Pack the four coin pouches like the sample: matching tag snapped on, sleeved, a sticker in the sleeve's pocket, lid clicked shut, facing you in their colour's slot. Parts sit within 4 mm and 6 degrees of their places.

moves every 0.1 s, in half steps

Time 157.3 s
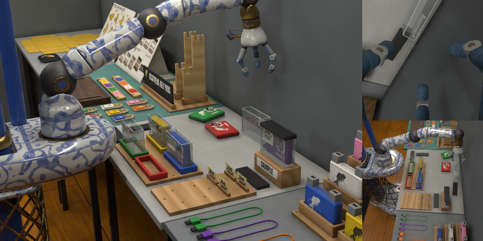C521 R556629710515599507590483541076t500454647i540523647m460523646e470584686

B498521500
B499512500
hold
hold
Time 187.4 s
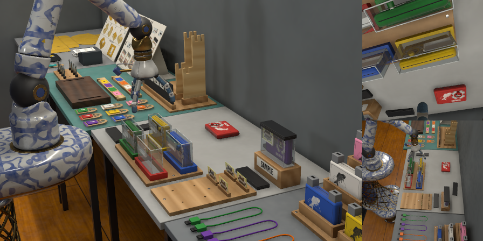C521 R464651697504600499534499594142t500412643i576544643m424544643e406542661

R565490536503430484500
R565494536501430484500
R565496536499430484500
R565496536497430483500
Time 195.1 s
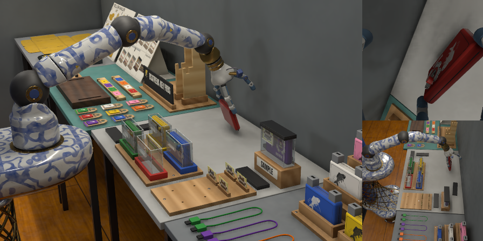C521 R540663734545587517415548480134t500427648i565537648m434537647e449585675

R454462451517542519500
R445460440519550521500
R439458433520558524500
R433460430520564526500
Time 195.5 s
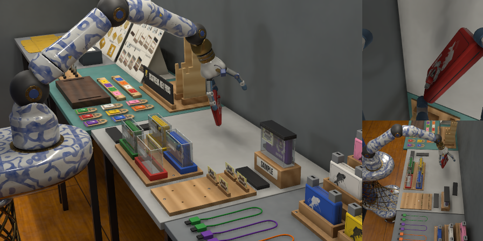C521 R528654721538591515409535521134t500427648i565537648m434537647e442568668

R433462430518564525500
R433464430516564525500
R433466428516566525500
R433470428514568525500
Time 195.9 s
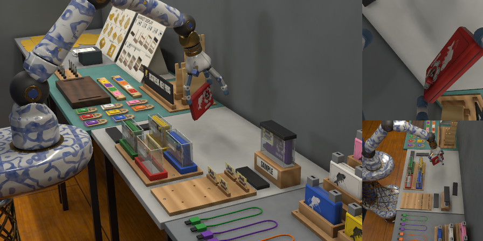C521 R515647707530595512423516562134t500427648i565537648m434537647e431554660

R435472428510568524500
R435472428508568524500
R433472428508568524500
R433474430506568521500
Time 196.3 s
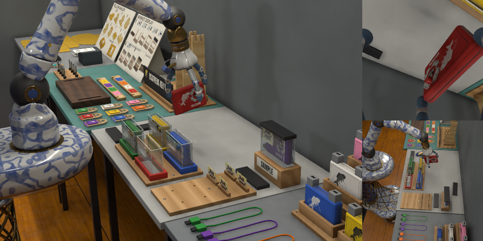C521 R498640689517598509470497595134t500427648i565537648m434537647e419545653

R435476430503568521500
R435480430501568520500
R435482428501570520500
R433484428499570520500
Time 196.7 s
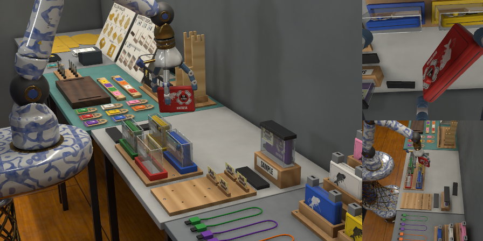C521 R485636675508600505516494598134t500427648i565537648m434537647e408539647

R433486428497570520500
R435490430495570519500
R437494430493568517500
R442502435491560515500
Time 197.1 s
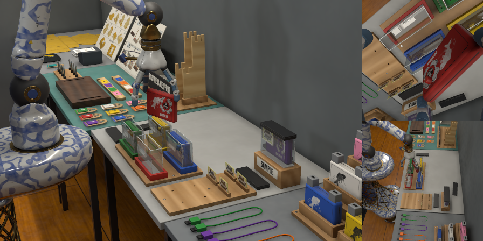C521 R470634659497600502565500576134t500427648i565537648m434537647e399536642

R449510442489554514500
R458518452490544512500
R467524466492534509500
R481526480495520505500
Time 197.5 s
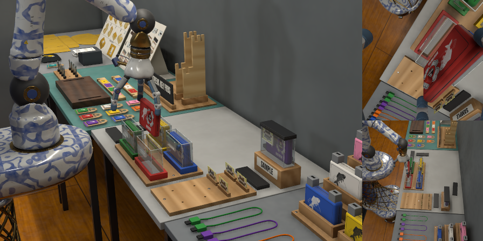C521 R459637647488599499588511545134t500427648i565537648m434537647e396536640

R492524490498508502500
hold
R500502498
R500500500
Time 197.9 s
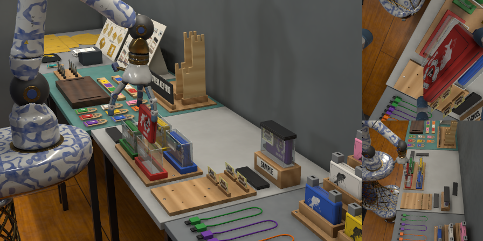C521 R457641645487599499591513539134t500427648i565537648m434537647e397536640

hold
hold
hold
hold
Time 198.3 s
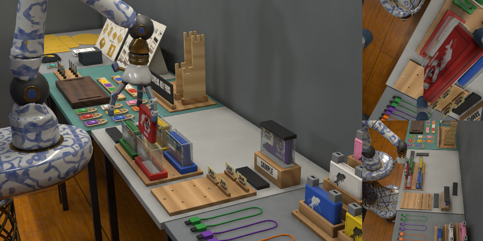C521 R457641645487599498591513539134t500427648i565537648m434537647e397536640

hold
hold
hold
hold
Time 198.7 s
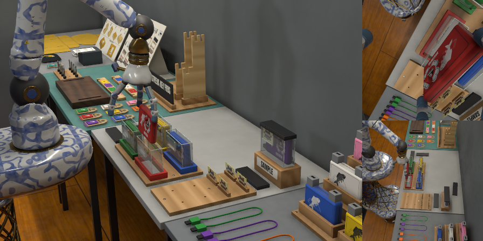C521 R457641645487599498591513539134t500427648i565537648m434537647e397536640

R496504499504500490500
R492508497509500481500
R494510497507500485500
R498514500
